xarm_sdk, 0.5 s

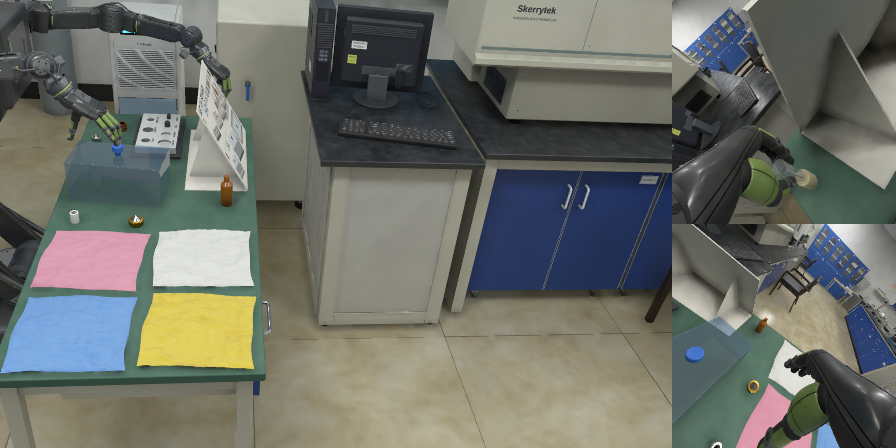R 385 -420 1066, 0 0 -100, 100 0 0, 96, tips 15 -12 123, 21 106 124, 4 106 125, -13 107 122, -28 104 102. L 678 256 904, 0 0 -100, -94 34 0, 12, tips 15 -33 124, 24 -60 126, 7 -59 125, -10 -41 57, -21 -41 52. Base. Camera 766 -2099 1918, 14 83 -55, 99 -10 9
right.set_servo_cartesian([385.4, -420.3, 1065.9, -179.9, -0.1, 90.0])
right.set_gripper_position(850)
right.move_thumb(14.9, -12.0, 123.1)
right.move_index(21.1, 105.6, 124.2)
right.move_middle(3.9, 106.3, 125.3)
right.move_ring(-12.6, 106.7, 121.6)
right.move_little(-28.2, 104.4, 102.2)
left.set_servo_cartesian([678.0, 256.3, 904.3, -179.9, 0.0, -110.1])
left.set_gripper_position(105)
left.move_thumb(14.8, -32.5, 124.1)
left.move_index(24.5, -60.3, 125.6)
left.move_middle(6.7, -58.5, 124.9)
left.move_ring(-9.6, -41.2, 57.1)
left.move_little(-21.5, -40.7, 51.9)
base.move(0.0, 0.0, 0.0)

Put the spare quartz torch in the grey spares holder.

right.set_servo_cartesian([385.0, -420.2, 1066.1, -180.0, -0.1, 90.0])
left.set_servo_cartesian([639.7, 258.6, 952.2, -179.6, 0.3, -110.6])
left.set_gripper_position(0)
left.move_thumb(16.9, -45.5, 120.1)
left.move_index(22.5, -52.3, 122.6)
left.move_middle(5.7, -52.5, 121.9)
left.move_ring(-10.3, -43.0, 55.3)
left.move_little(-21.7, -42.1, 50.6)
